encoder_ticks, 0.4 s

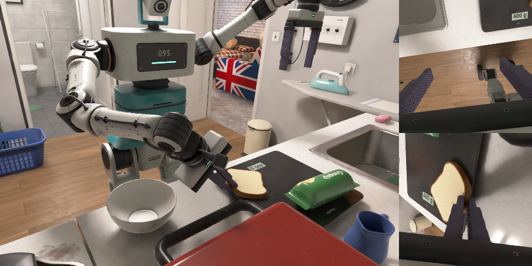R joints 70 22 -56 53 98 -81 22, 610 -68 42, 0 67 -74, 0 -74 -67, 8. L joints 142 39 -126 73 -54 103 -155, 481 314 305, 0 0 -100, 0 -100 0, 128. Torso joints 378. Camera 996 -478 438, -72 56 -41, 59 80 6
2845,2298,1409,2648,3165,1123,2303,8,3669,2492,616,2877,1436,3221,290,128,378

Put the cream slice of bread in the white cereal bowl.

2869,2308,1420,2665,3169,1097,2329,8,3669,2492,617,2878,1436,3221,290,128,378
